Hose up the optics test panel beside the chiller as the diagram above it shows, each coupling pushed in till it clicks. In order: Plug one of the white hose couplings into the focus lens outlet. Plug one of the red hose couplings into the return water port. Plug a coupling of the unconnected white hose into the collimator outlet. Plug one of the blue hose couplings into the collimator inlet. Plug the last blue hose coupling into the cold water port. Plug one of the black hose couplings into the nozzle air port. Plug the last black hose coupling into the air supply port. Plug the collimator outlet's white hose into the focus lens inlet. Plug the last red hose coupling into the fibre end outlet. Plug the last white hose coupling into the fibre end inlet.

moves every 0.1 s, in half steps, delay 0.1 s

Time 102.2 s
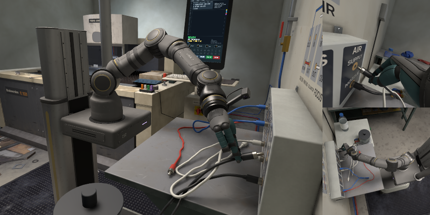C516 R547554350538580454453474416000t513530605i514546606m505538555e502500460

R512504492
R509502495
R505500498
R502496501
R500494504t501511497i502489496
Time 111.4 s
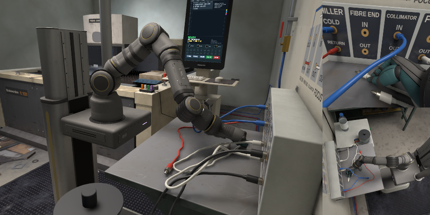C516 R571575409550574544574489433000t516530605i514544606m505537557e498495456

R431472464t497513496i501488496
R430474461t498514495i502487495m500500498
R434478465t498515495i502486495
R443480469t498514496i502488496m500501498
R452484475t498511497i502491497m500501500e482482497
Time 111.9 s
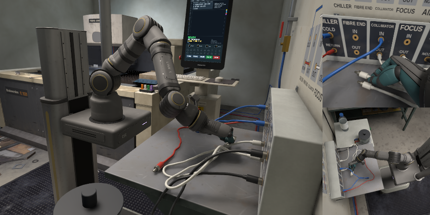C516 R558570403551574544574489433000t516530605i514544606m505537555e493490453

R470490485
R484496491t497509497i501491497
hold
hold
hold
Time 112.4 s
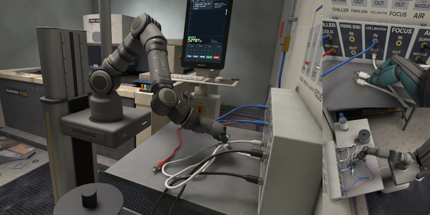C516 R553567400551574544573490433000t516530605i514544606m505538555e491488452

R495488496500510500500
R492474494499518502500
R490464487497534501500
R494466484497548503500
R496470479497560503500
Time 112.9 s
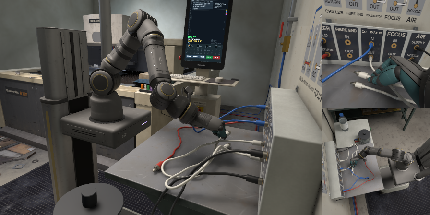C516 R552563399555574537565489425000t516530605i514544606m505538555e487485455

R497474477498568506500
R496480474498570506500
R495484472499572506500e487492562
R495488472499572506500t498510497i502490497
R494488469499572508500
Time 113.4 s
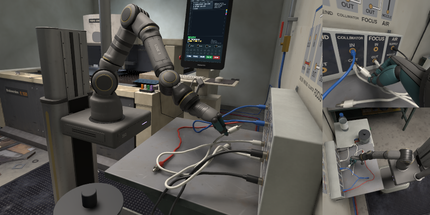C516 R552558393563577507524489404000t516530605i514544606m505538555e480479464

R497484466499572506500
R497484462499572506500m500499500
R499484461499570506500m500499501
R502486460499566506500t497511496i501489496
R507490457500560504500t497510497m500500499
